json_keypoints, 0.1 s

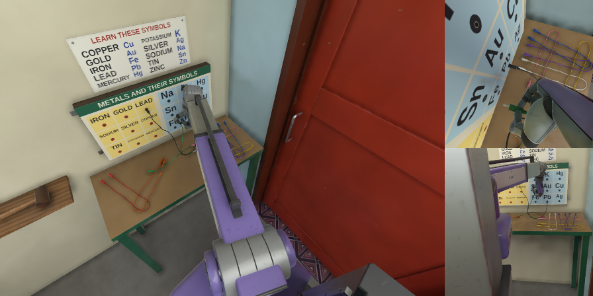R 721 -251 183, 50 62 -60, -15 -63 -77, 0, tips 18 36 104, 19 57 104, 7 32 71, -8 29 65, -17 31 57. Base. Camera 13 115 855, 48 -46 -74, -69 -72 0
{"arm": {"points": [661.4, -325.7, 255.5, 722.4, -244.6, 190.7, 719.5, -257.1, 175.4], "thumb": [17.8, 36.2, 104.4], "index": [19.0, 57.4, 103.7], "middle": [7.2, 32.5, 70.7], "ring": [-8.1, 29.0, 64.8], "little": [-17.0, 30.7, 57.2]}, "base": [0.0, 0.0, 0.000]}

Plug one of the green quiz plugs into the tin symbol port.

{"arm": {"points": [679.2, -328.3, 255.5, 740.6, -247.3, 190.9, 737.7, -260.0, 175.4], "thumb": [18.3, 42.6, 100.4], "index": [20.5, 49.0, 99.3], "middle": [7.2, 32.5, 69.7], "ring": [-8.7, 29.8, 63.3], "little": [-16.1, 30.9, 58.2]}}
